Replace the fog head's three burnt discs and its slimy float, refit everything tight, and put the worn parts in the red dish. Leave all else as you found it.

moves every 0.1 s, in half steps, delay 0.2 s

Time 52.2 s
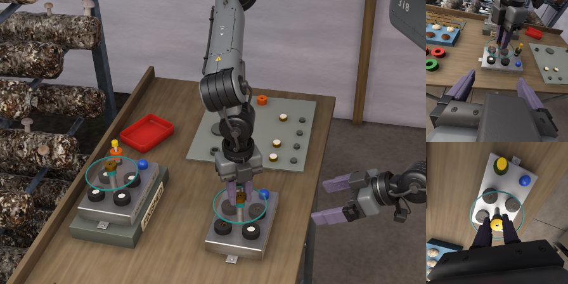C538 R505749525500600499588500548025e504649592 L547737508419550530534500594094e620683416

R502500500502396500500
R502500502500396500500
R504500502500396500500e491470484
R504500502502396500500
R504500502502396500500
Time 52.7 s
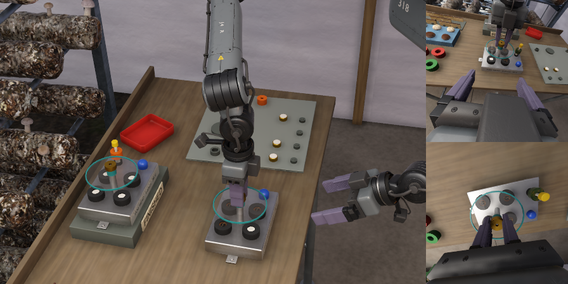C538 R504749525500600500508500600025e502642588 L547737508419550530534500594094e620683416

R504500502500396500500
R502500504500396500500e495470476
R502500504502396500500
R502500504502396500500
R502500504502396500500e498488494
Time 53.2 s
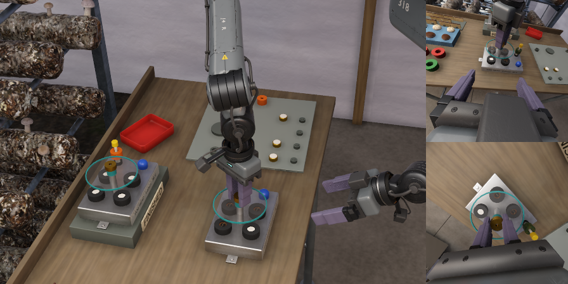C538 R505749525500600500421500562025e500634583 L547737508419550530534500594094e620682416

R502500504502396500500e500502500
R502500504502396500500e500500500
R500500504502396500500e500500502
R500502504500396500500e500500500
R500502504500396500500e500500500
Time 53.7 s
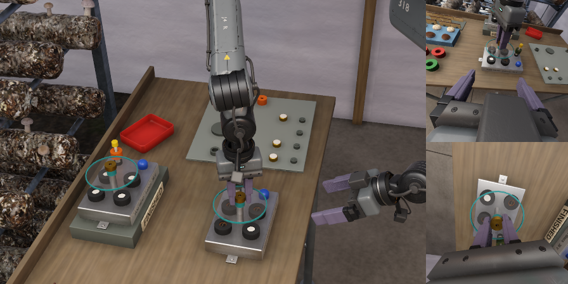C538 R505749525500600500405500468025e500632582 L547737508419550530534500594094e620683416

R500502504500398502500
R500502504500398502500
R498502504502396500500
R498502502502404500513
R498502502500440502500
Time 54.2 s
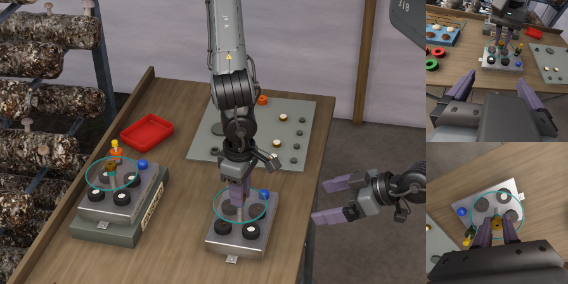C538 R505749525500600500474500403025e500628578 L547737508419550530534500594094e620683416

hold
R500502502500496500500
R500500500500506500500
R500498500500544500500
R500500500500582500500
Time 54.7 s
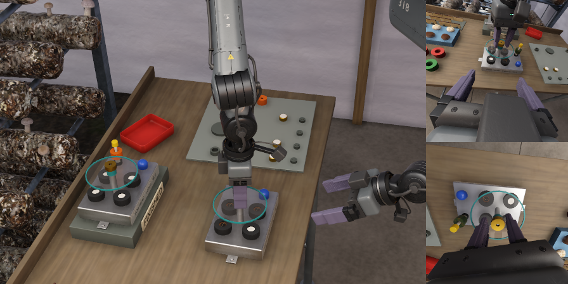C538 R505749525500600499499499400038e500626577 L547737508419550530534500594094e620683416

R500500500500600500500
R500500498500602500500
R498500500500602500500
R498500500500602500500
R500500500500602500500
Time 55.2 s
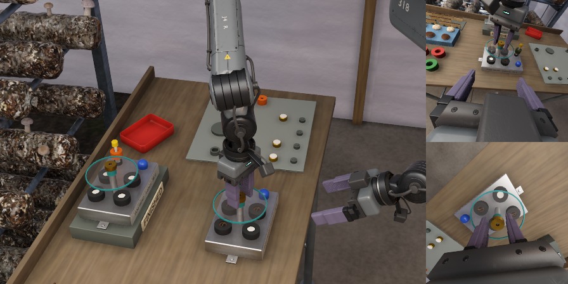C538 R505749525500600500422500437038e500634583 L547737508419550530534500594094e620683416

R500500500500602500500
R500500500500602500500
R500500500500602500500
R500500500500602500500
R500502500500602500500
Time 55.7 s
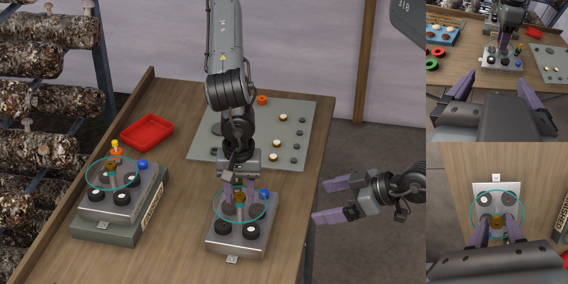C538 R505749525500600500404500529038e502642588 L547737508419550530534500594094e620683416

R500502500500602500500e506520508
R502500500500600500500
R500498500500602500500
R500500500500602500500
R500502500500602500500
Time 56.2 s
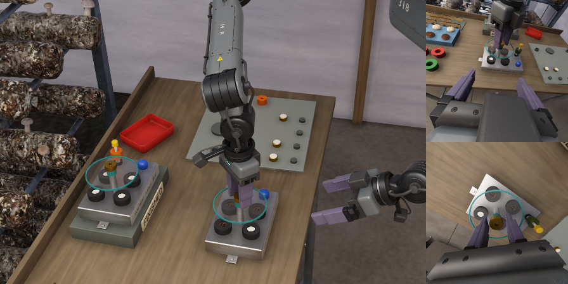C538 R505749525500600500470500595038e504648591 L547737508419550530534500594094e620683416

R500500500500602500500
R500500500500602500500
R500500500500602500500e502504500
R500500500500602500500
R498498498500602500500e502504500
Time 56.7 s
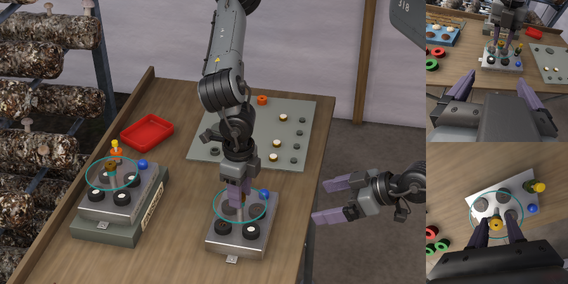C538 R505749525500600500561500579038e506654594 L547737508419550530534500594094e620683416

R500502500500602498500e498496498
R500500500500602500500
R500500500500602500500e500500498
R502500500500594500500
R500500500500558500500e500500500
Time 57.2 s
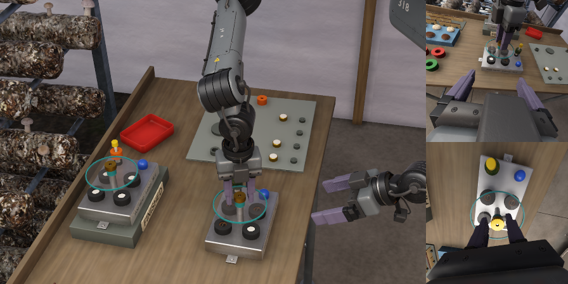C538 R505749525500600500600500494038e507654594 L547737508419550530534500594094e620683416

R500500500
hold
R500500500500500500462
hold
R500500500
hold
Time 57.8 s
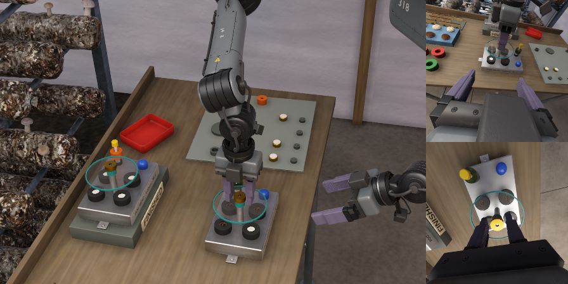C538 R505749525500600500595500468038e507654594 L547737508419550530534500594094e620683416

hold
hold
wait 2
R500500500500456500500
R500500500500410500500
R500500500500394500500
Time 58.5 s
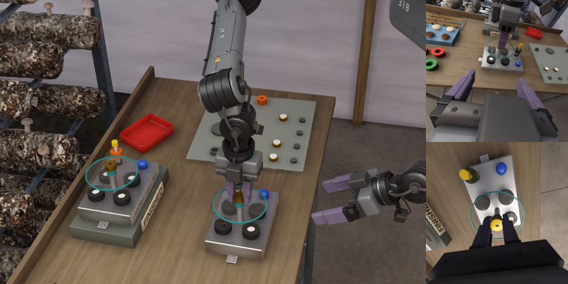C538 R505749525500600500596500472025e506653594 L547737508419550530534500594094e620683416

R502500500500394500500
R502500500500394500500e487470487
R502500500500392500500
R502500500500392500500
R502500500500394500500
